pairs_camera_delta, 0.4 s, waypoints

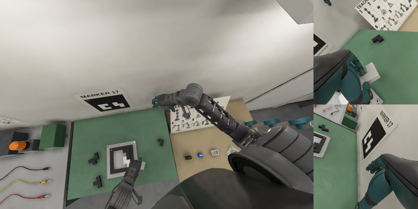R 41 20 650, 0 37 93, -96 -24 10, 96, tips 15 -12 123, 21 106 124, 4 106 125, -13 107 122. L -112 381 703, 0 36 93, -25 90 -35, 8, tips 18 -31 106, 18 -63 108, 6 -44 64, -10 -42 57. Base. Head -34 69. Camera 840, 0 -36 -93

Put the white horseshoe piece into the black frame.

R: position x=+0 y=+0 z=+0 | L: position x=-59 y=-3 z=+3 rotation rx=-0.3 ry=+9.6 rz=+23.1 grip=-8 thumb thumb_x=+0 thumb_y=-3 thumb_z=-2 index index_x=+0 index_y=+5 index_z=-2 middle middle_x=+0 middle_y=+0 middle_z=+0 ring ring_x=+0 ring_y=+1 ring_z=+1 | base forward=+0 left=+0 turn_left=+0.0
